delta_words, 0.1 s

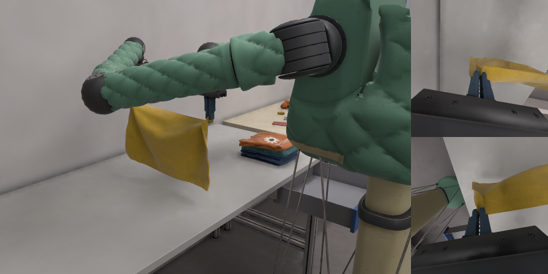R 17 347 1319, 1 100 0, -76 0 64, 4. L -282 346 1567, 0 100 0, 77 0 -64, 4. Base. Camera 1473, 0 31 95, 100 0 0

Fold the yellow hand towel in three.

R right 11 down 13 away 11 tipaway 0 close 1 L right 9 down 13 away 13 tipaway 0 close 1 B500500500
